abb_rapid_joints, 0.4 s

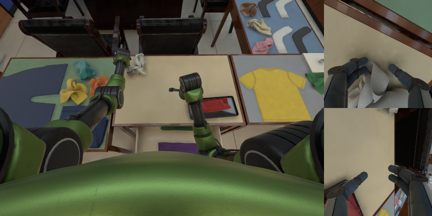R joints -18 -4 123 -2 -113 16, 506 -121 947, 72 0 -70, 70 1 72, 46, tips 0 -32 146, 12 31 147, -12 31 147. L joints 1 37 42 -18 -42 -152, 733 257 797, 0 0 -100, 94 34 0, 46, tips 0 32 145, 12 -31 147, -12 -31 147. Torso joints 659. Base. Head 0 69. Camera 90 0 1638, 36 0 -93, 0 -100 0
T_ROB_R: MoveAbsJ [-17.7,-4.4,122.9,-2.1,-112.7,16.3], vmax, fine, tool0;
T_ROB_R: g_MoveTo 45.9;
T_ROB_R: Set_thumb [0.0,-32.1,145.7];
T_ROB_R: Set_index [11.5,31.0,146.6];
T_ROB_R: Set_middle [-11.5,30.7,146.8];
T_ROB_L: MoveAbsJ [1.1,36.9,42.4,-18.2,-42.2,-151.6], vmax, fine, tool0;
T_ROB_L: g_MoveTo 45.7;
T_ROB_L: Set_thumb [0.0,32.1,145.2];
T_ROB_L: Set_index [11.5,-30.6,146.5];
T_ROB_L: Set_middle [-11.5,-30.7,146.8];
Set_torso [658.7];
Set_base [0.0,0.0,0.0];
Set_head [0.0,68.7];

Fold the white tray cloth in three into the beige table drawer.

T_ROB_R: MoveAbsJ [-17.7,-4.3,122.8,-2.1,-112.7,16.3], vmax, fine, tool0;
T_ROB_R: Set_thumb [0.0,-31.7,145.6];
T_ROB_R: Set_index [11.5,30.6,146.6];
T_ROB_R: Set_middle [-11.5,30.3,146.7];
T_ROB_L: MoveAbsJ [1.0,36.2,43.0,-18.4,-42.1,-151.3], vmax, fine, tool0;
T_ROB_L: g_MoveTo 33.4;
T_ROB_L: Set_thumb [0.0,23.9,143.5];
T_ROB_L: Set_index [11.5,-24.2,145.2];
T_ROB_L: Set_middle [-11.5,-23.7,145.4];
Set_base [0.2,0.1,0.0];
